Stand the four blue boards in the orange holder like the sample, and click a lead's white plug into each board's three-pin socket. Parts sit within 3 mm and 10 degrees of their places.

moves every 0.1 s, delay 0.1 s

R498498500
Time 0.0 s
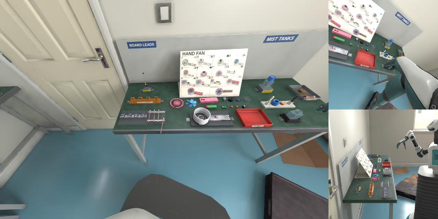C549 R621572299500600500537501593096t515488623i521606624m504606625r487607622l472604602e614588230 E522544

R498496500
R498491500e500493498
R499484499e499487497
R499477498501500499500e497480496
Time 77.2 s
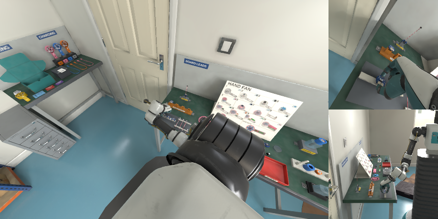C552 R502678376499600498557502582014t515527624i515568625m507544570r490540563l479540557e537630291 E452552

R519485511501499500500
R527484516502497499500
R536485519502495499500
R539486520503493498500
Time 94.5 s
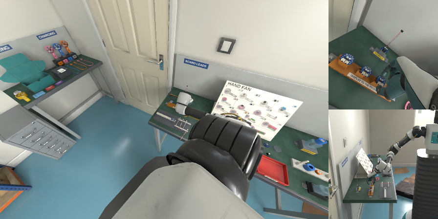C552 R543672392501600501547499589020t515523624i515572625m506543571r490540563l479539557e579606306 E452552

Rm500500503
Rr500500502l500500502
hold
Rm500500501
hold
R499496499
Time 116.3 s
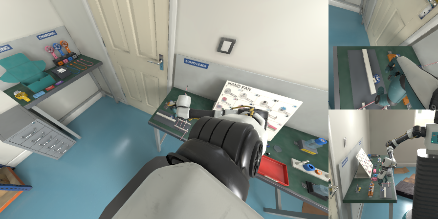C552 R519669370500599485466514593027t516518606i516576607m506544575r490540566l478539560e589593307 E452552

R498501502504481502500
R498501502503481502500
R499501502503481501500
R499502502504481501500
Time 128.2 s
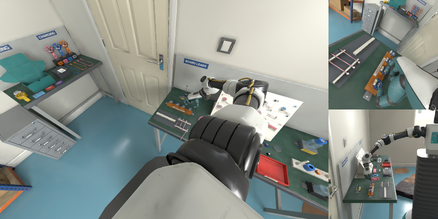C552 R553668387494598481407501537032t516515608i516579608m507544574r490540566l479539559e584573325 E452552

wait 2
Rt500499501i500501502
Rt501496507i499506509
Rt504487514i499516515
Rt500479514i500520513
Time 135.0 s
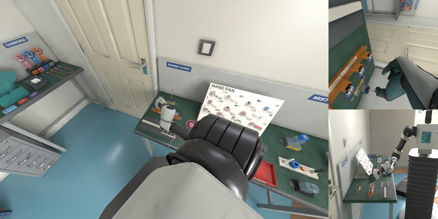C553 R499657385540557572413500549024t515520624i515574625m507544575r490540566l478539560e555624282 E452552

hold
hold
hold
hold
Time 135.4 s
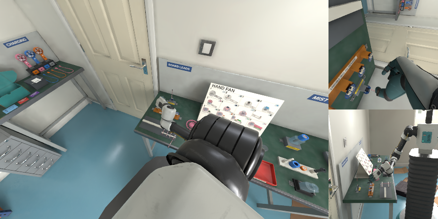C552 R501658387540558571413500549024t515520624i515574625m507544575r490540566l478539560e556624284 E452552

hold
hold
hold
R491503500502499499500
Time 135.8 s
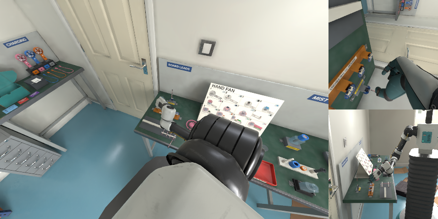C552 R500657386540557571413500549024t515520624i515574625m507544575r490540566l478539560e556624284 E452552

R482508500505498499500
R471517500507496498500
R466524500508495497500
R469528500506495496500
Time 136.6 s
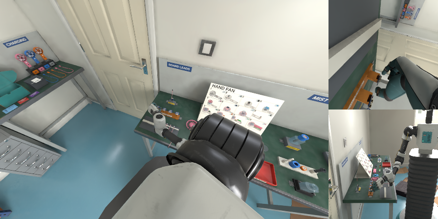C552 R485671387537546581409500542024t515520624i515574625m507544575r490540566l478539560e539630281 E452552

R501502501
hold
hold
hold
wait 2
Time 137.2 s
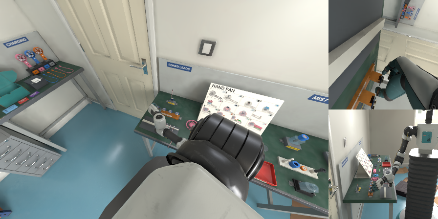C552 R485673388537546581409499542024t515520624i515574625m507544575r490540566l478539560e539630282 E452552

Rt500505500i500495500
hold
Ri500495500
Rt500503499i500497499m500500499l500500499
Ri500497499m500500497r500500498l501500498
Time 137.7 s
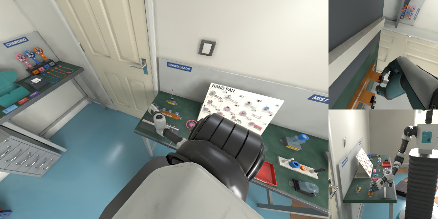C552 R485673388537546581409499542018t515524624i515569625m507544574r490540566l478539560e539630282 E452552

Rt500504499i500496499r500500497l501500497
Ri500497500m500500497
Rt500503500m500500497r500501498l500501498
hold
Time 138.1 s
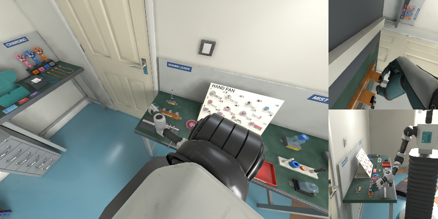C552 R485673388537546581409499542017t515525624i515569625m507544571r490540563l479539557e539630282 E452552

hold
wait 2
R499497499
R499495499
R499494499
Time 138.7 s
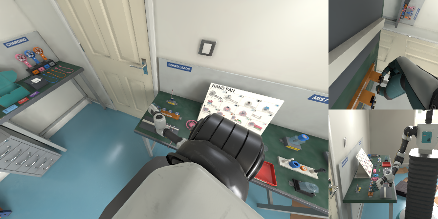C552 R485672388537546581409499542017t515525624i515569626m507544569r490541562l479540556e539630282 E452552

R500495500
R500496500
hold
hold
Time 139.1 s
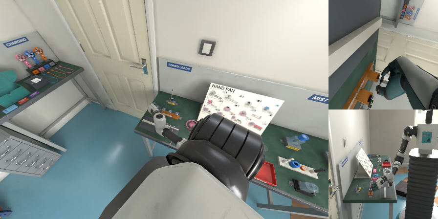C552 R485671388537546581409500542017t515525624i515569626m507544569r490541562l479540556e539630282 E452552

R499498499
hold
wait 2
R500497500497500502500
R500495501493501504500
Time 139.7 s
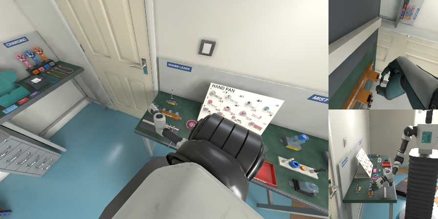C552 R485671388537546581409499542017t515525624i515569626m507544569r490541562l479540556e539630281 E452552

R500492502488502507500
R499492502485503509500
R499492501483502509500
R499493501482501509500
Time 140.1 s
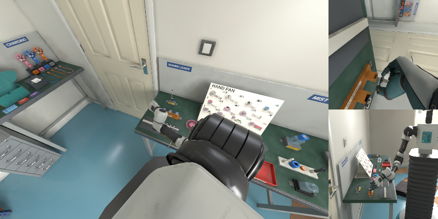C552 R485669389532565568411497545017t515525624i515569626m507544569r490541562l479540556e540629284 E452552

R499493502481501509500
R500493502480501509500
R500494502480500508500
R500495501481499508500
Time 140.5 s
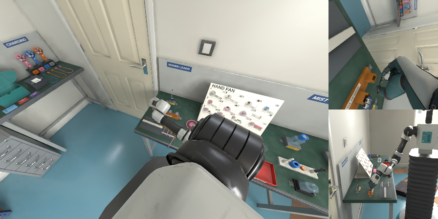C552 R485668389525582551411498546017t515525624i515569626m507544569r490541562l479540556e543627290 E452552

R499495501481498508500
R500495502481498508500
R500496503480498507500
R500497503480498507500
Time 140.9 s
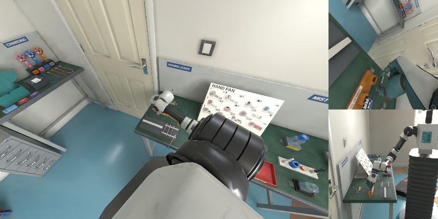C552 R485667389513596525410501543017t515525624i515569626m507544569r490541562l479540556e548619304 E452552

R500497502480498507500
R501497502481498507500
R501498502481498508500
R500499502481499508500
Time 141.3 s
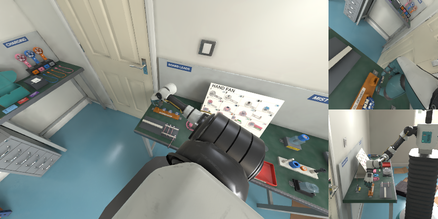C552 R485667389504600502409503540017t515525624i515569626m507544569r490541562l479540556e549614312 E452552

R500499503481500508500
R500500503481501509500t499504499i500496499r500500499l500500499
R501500502482501509500
R501501501482501509500
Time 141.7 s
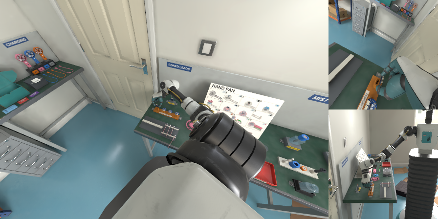C552 R485667389492597476408502540017t515525624i515569625m507544569r490541562l478540556e544609320 E452552

R501500501485501507500
R500500500489502505500
R500498499495501503500
R500498498
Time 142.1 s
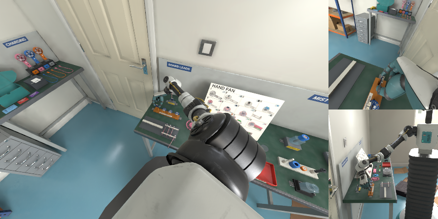C553 R484668389482589459409501541017t514525624i515569625m507544569r490541561l478540555e536604326 E452552

R500497498500500500500
hold
hold
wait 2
Rt501503500
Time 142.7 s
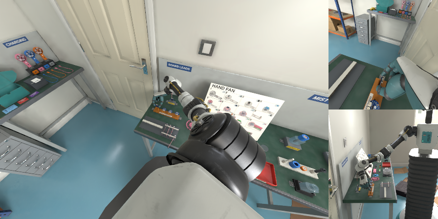C552 R484668389482589458409501541017t514525624i515569625m507544569r490541561l478540555e535604327 E452552

R501498497
hold
hold
hold
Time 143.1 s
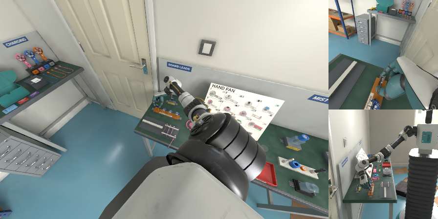C552 R485668389482589458409501541017t515524625i515569625m507544569r490541561l478540555e536604327 E452552

R500498499499500500500
R499499499498499500500
R498502499497499497500
R498503498496499494500
R498503498496499493500
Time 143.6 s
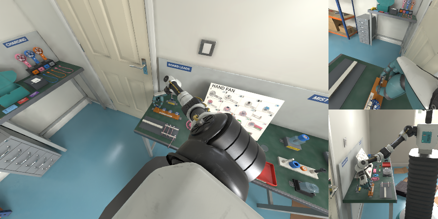C552 R484669389484588455409504540017t515524625i515569625m507544569r490541561l478540555e531602329 E452552

R499501498497500494500
R499500498498500496500
hold
hold
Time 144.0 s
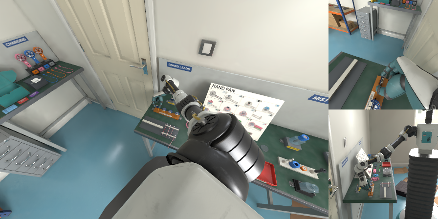C553 R484670389490587451409512540017t515524625i515569625m507544569r490541561l478540555e527601330 E452552

R501497498501500500500
hold
hold
hold
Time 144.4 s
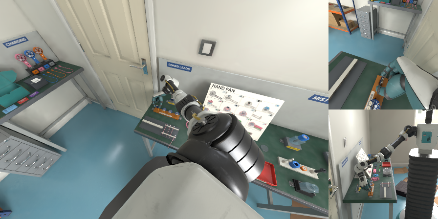C553 R484670389491587452409512540017t515524625i515569625m507544569r490541561l478540555e526601330 E452552

R500499498
R500500498
hold
R499498498501500501500
R499498498501500502500
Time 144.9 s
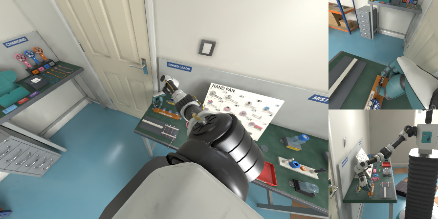C552 R484670389491587452409512540017t515524625i515569625m507544569r490541561l478540555e526601330 E452552

R500499498502500504500
R501499498503500505500
R502499497503500507500
R502500497503500506500
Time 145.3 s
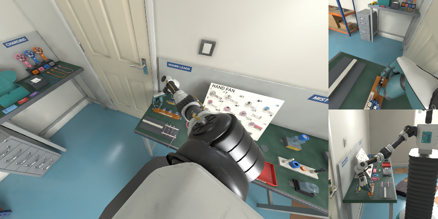C552 R484671389486588454408506540017t515524625i515568625m507544569r490541561l478540555e529602329 E452552

R502500497502500505500
R501501497
R500501498
Rt500505499i501497500
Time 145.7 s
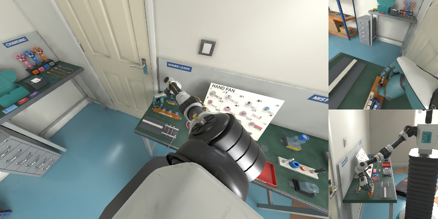C552 R484672389481588456408500540017t515524625i515568625m507544569r490541561l478540555e530602329 E452552

hold
hold
hold
hold
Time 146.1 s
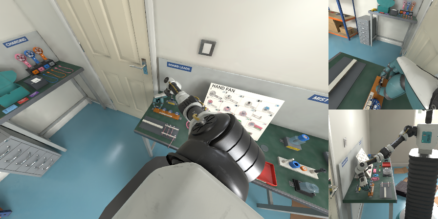C552 R484672389481588456408500540017t515525624i515569626m507544569r490541561l478540555e529602329 E452552

Rt500502500i500498500
Rt500499500i500499500
Rt500498500i500502500
Rt500496500i500504500
Ri500504500
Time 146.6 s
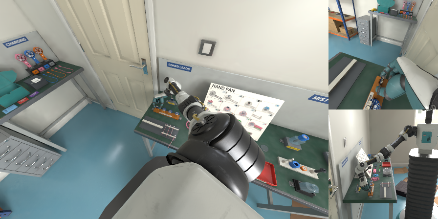C552 R484672389481588456408500540019t515523625i515570626m507544569r490541561l478540555e529602329 E452552

Ri500503500m500500501r500500501l500500501
Rm500500503r500500502l500500502
Rm500500504r500499503
Rr500499503l500500502
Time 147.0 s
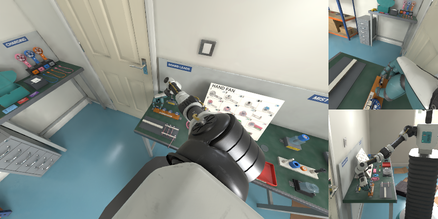C552 R484672389481588456408500540024t515520625i515574626m507544571r490541563l478540557e529602329 E452552

Rr500500502
R501495498m500500501r500500502
R501491498l501500501
R501487498501500500500
R500483497502500499500
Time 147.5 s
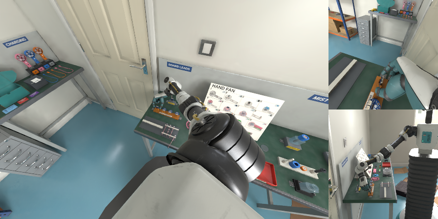C553 R485671389481588456408500540024t515520625i515574626m507544574r490540566l478540559e531602329 E452552

R502483496506500497500l500499501
R502487495510499495500
R503492494514498493500
R502495493516498492500
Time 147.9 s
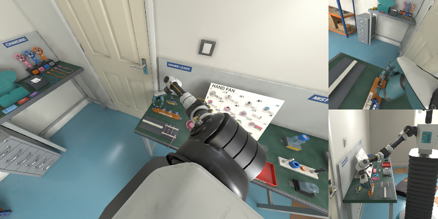C553 R485666388486593465408501539024t515520625i515574626m507544574r490540566l479539560e543606323 E452552

R503496493517498491500
R503496493517499492500
R504497493517500492500
R504498493518501493500
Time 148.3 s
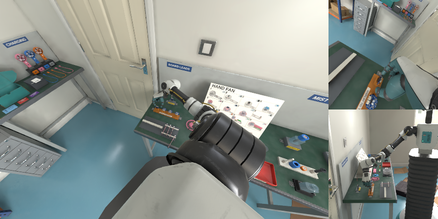C552 R487665387497599485407503537024t515520625i515574626m507544574r490540566l478539560e550608318 E452552

R504498493518501493500
R504499492518502493500
R504500492518502493500
R504500493518502494500
